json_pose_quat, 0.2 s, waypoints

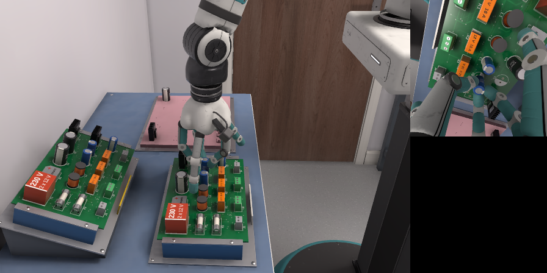R 493 183 67, 2 -2 -100, 87 -49 3, 13, tips 0 -13 146, 89 -29 145, 9 12 146, -9 12 147, -100 -32 140. Base. Camera 455 846 516, 5 -86 -51, -100 -5 -1
{"arm": {"position": [0.493, 0.183, 0.067], "rotation": [0.014, 0.863, 0.505, 0.004], "gripper": 0.013, "thumb": [0.000, -0.013, 0.146], "index": [0.089, -0.029, 0.145], "middle": [0.009, 0.012, 0.146], "ring": [-0.009, 0.012, 0.147], "little": [-0.100, -0.032, 0.140]}, "base": [0.000, 0.000, 0.000]}

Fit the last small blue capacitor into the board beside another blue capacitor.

{"arm": {"position": [0.493, 0.184, 0.063], "rotation": [0.015, 0.861, 0.509, 0.005], "gripper": 0.000, "thumb": [0.000, 0.000, 0.139], "middle": [0.002, 0.003, 0.140], "ring": [-0.002, 0.001, 0.140]}}
